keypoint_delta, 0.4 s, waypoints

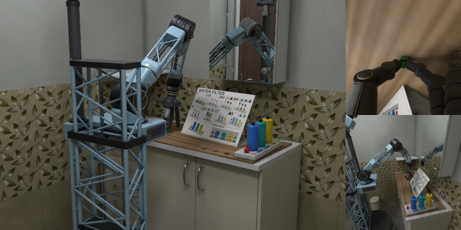R -29 577 2460, -12 98 -15, 30 18 94, 7, tips 0 -16 175, 30 105 172, 0 14 178, -30 107 170. Base. Camera 1493, 0 20 98, 100 0 0

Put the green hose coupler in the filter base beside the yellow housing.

R500494497502502507498499494t500507497i500503498m500485494r500491504 B500500500
